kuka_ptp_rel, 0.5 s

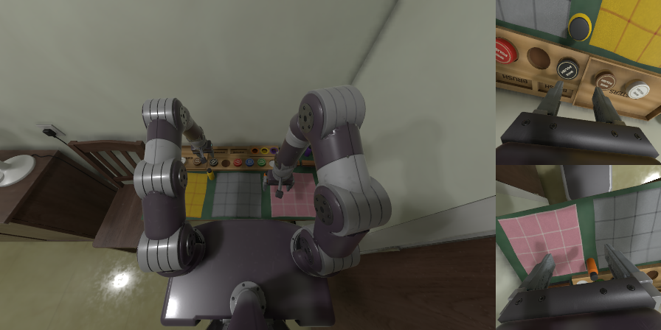R joints -13 19 29 122 0 9 13, 326 -127 152, 0 0 -100, 0 100 0, 94. L joints 5 55 6 93 1 14 -1, 544 228 97, 21 1 -98, -9 100 -1, 57. Torso joints 784. Base. Head 0 58. Camera 12 0 845, 53 0 -85, 0 -100 0

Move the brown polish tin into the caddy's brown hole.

R: PTP_REL {A1 0.04, A2 0.00, A3 0.00, A4 0.00, A5 0.04, A6 -0.01, A7 -0.08}
L: PTP_REL {A1 7.36, A2 4.54, A3 0.08, A4 -5.08, A5 3.23, A6 1.00, A7 -7.41}
